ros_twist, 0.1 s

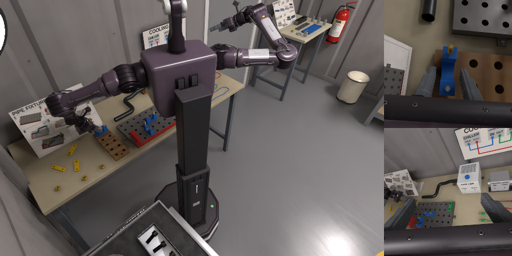R 375 -379 567, 62 61 -50, 51 -79 -33, 110. L 400 417 63, 18 -55 -82, -95 -32 0, 40. Base. Camera -818 340 1126, 64 -31 -70, -42 -91 0

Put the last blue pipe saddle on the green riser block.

right_twist: {linear: {x: 0.000, y: 0.000, z: 0.000}, angular: {x: 0.00, y: 0.00, z: 0.00}}
right_gripper: {position: 0.110}
left_twist: {linear: {x: -0.001, y: 0.002, z: -0.059}, angular: {x: 0.00, y: 0.00, z: 0.00}}
left_gripper: {position: 0.040}
cmd_vel: {linear: {x: 0.000, y: 0.000}, angular: {z: 0.00}}
